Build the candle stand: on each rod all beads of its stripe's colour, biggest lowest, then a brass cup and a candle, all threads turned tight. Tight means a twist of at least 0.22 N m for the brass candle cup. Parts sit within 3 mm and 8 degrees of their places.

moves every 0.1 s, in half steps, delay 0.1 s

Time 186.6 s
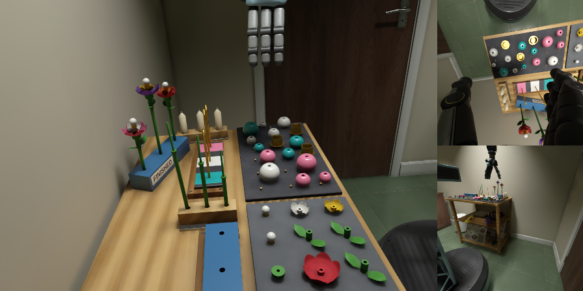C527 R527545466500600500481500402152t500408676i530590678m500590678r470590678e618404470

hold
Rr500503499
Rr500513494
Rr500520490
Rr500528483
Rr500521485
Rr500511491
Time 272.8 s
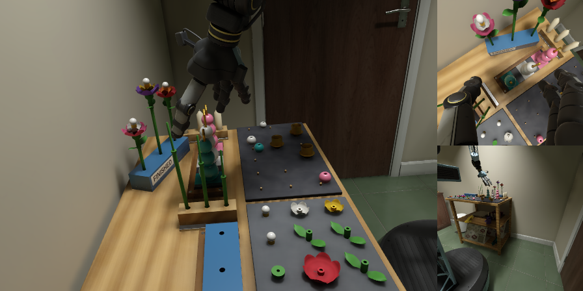C527 R484566414466591525560500580145t500416679i530614666m500584680r470625657e582427441

Rt500490496i500511491
hold
Rt500498499m500499500
R500496500t500504500m500495500
R499490502t500508500m500492500
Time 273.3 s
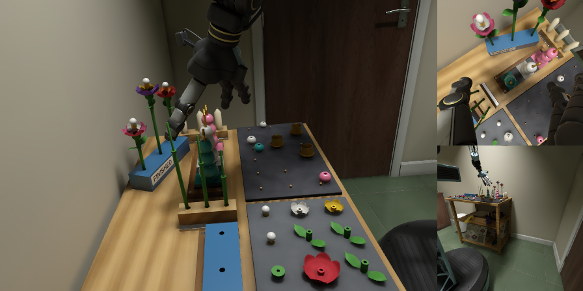C527 R484566414466591525560500580152t500409676i530624657m500588679r470625657e582427441

R499480502t500510500m500490500
R502474501t500510499m500490499
R503474504t500509499m500490499
R505480509t500508499m500490499
R509494518498500499500t500506500m500490500
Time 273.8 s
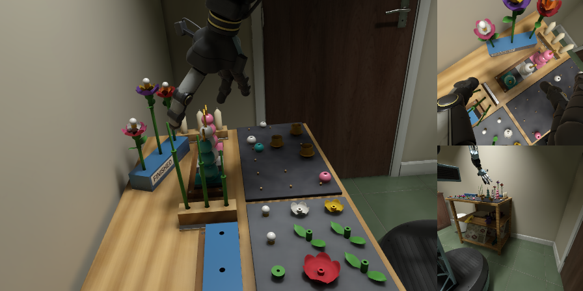C527 R485560415466591525560500580123t500424676i530624657m500571678r470625657e585424443

R514508522t500506500m500490500
R516516526499502497500t500507500m500489500
R519520529t500508500m500489500
R518522531t500509500m500489500
R520522532498502499500t500509500m500489500
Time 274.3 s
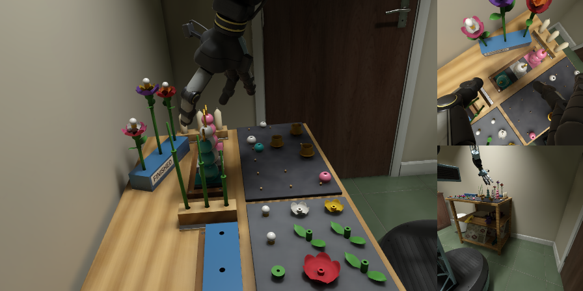C527 R489564422468591525561500580098t500433676i530624657m500555678r470625657e586423446

R519522529t500509500m500488500
R519522529498502499500t500509500m500488500
R519522529499502497500t500509500m500488500
R520522532t500509500m500488500
R520522532t500509500m500495500
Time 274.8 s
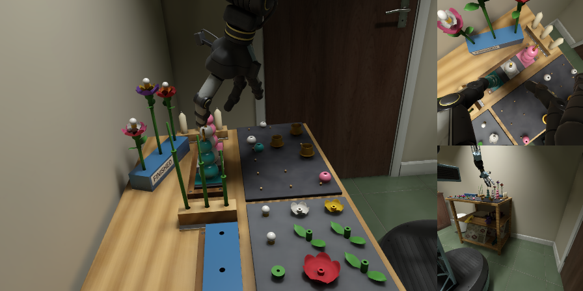C527 R494570429469592524562500579068t500446676i530624657m500538678r470625657e586423449

R519522529498502499500t500510500m500495500e501498503
R519522529t500511500m500496500
R519522529499502497500t500512500
R519522529t500512500
R519522529t500502499i500499501m500495499r500499501
